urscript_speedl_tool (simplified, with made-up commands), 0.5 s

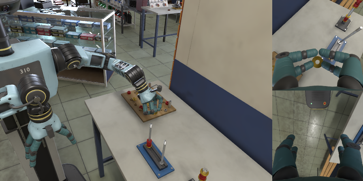R -252 510 407, 0 100 0, 74 0 67, 112, tips 19 -66 131, 19 66 131, -19 66 131, -19 -66 131. L 128 612 709, 56 78 -28, -45 0 -89, 1, tips 19 10 105, 19 -7 104, -19 -17 109, -19 17 109. Base. Camera 802, 2 57 82, 100 -3 0

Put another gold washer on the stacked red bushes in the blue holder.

right: speedl(in_tool([0.000, 0.000, 0.000, 0.00, 0.00, 0.00]), a=5)
right: rq_move(0)
right: set_thumb([0.000, 0.000, 0.000])
right: set_index([0.000, 0.000, 0.000])
right: set_middle([0.000, 0.000, 0.000])
right: set_ring([0.000, 0.000, 0.000])
left: speedl(in_tool([0.021, 0.106, 0.012, 0.03, 0.01, -0.01]), a=5)
left: rq_move(253)
left: set_thumb([0.000, 0.000, 0.000])
left: set_index([0.000, 0.000, 0.000])
left: set_middle([0.000, 0.000, 0.000])
left: set_ring([0.000, 0.000, 0.000])
set_base([0.000, 0.000, 0.000])
